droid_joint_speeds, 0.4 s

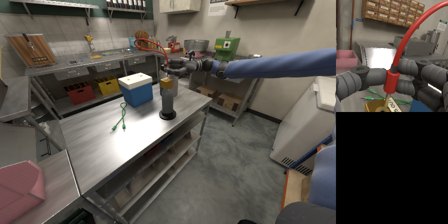R joints 121 56 -131 104 31 48 -169, 764 -131 1162, -5 100 -1, 99 5 13, 7, tips 0 -17 157, 15 13 159, -15 13 160. Torso joints 512. Base. Camera 141 -24 1342, 78 -15 -60, -20 -98 0

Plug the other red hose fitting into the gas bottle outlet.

[0.01, 0.00, -0.02, 0.02, -0.03, -0.01, -0.04, 1.00, 0.000, 0.000, 0.000, 0.000, 0.000, 0.000, 0.000, 0.000, 0.000, 0.000, 0.000, 0.000, 0.000]
